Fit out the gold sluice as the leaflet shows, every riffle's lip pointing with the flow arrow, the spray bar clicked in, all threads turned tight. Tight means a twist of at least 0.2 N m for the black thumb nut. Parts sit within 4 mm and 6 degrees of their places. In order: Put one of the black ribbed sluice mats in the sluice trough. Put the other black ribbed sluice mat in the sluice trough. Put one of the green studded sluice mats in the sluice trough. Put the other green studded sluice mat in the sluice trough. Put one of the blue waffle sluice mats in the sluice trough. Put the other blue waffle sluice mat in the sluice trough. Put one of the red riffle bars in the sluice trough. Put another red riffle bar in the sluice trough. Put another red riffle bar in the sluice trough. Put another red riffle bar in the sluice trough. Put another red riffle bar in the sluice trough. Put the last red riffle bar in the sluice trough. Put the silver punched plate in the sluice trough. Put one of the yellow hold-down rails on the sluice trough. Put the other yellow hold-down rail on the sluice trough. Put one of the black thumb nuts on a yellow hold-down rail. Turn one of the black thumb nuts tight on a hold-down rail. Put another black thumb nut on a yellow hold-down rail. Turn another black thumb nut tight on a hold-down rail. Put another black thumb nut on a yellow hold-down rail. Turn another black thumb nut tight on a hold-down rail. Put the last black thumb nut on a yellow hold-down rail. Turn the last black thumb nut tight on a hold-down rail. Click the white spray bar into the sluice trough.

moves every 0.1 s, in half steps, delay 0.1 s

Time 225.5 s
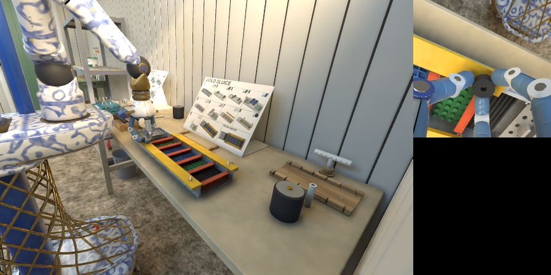C522 R443566416500600500443500582023t500481646i518510647m483510647e396447384

Rt500505497i489494495m510494495
Rt500507496i487493493m512493493
Ri488493494
Rm511494494
Rt500507497i487493494m512494494
Rt500506497i488494494m511494494
R500498500500508500500t500508497i487493494m513493494
R500498500500544500500t500509496i485492492m514492492
R500500500500584500500t500508497i486493494m513493494
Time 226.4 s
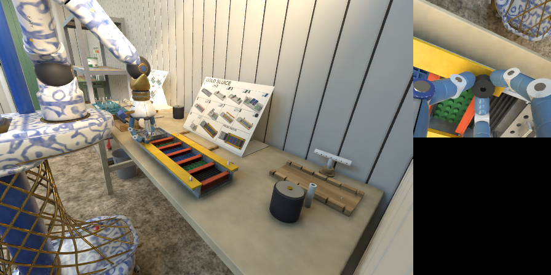C522 R443567416500600500449500586020t500483645i517509646m484509646e396446384

R500500500500602500500t500507497i487494494m512493494
R500498500500606500500t500508496i485493493m513492493
R501498501500608500500t500510496i483492492m514491492e504482537
R501500501500606500500t500510495i483492491m515491491
R501498499501606499500t500511495m515492492
